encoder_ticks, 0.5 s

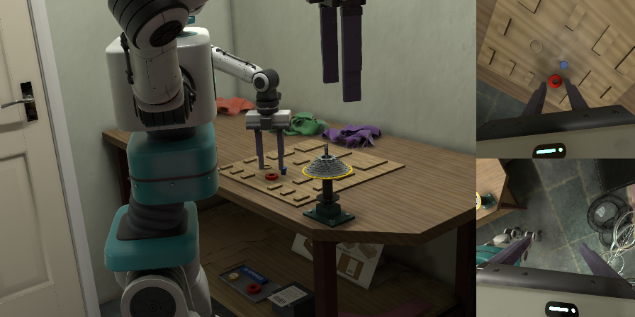R joints 0 123 27 93 -53 111 -162, 333 -425 460, 0 0 -100, 0 -100 0, 128. L joints 93 90 -116 128 75 -72 113, 298 383 55, 0 0 -100, 96 -30 0, 48. Torso joints 395. Base. Camera 135 -1299 650, 4 95 -32, 99 -6 -8
2053,3451,2358,3101,1449,3316,205,128,3108,3068,723,3500,2906,1229,3335,48,395,0,0,2048

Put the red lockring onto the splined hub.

2053,3451,2358,3101,1449,3316,205,128,3068,3041,700,3472,2873,1285,3349,48,395,0,0,2048
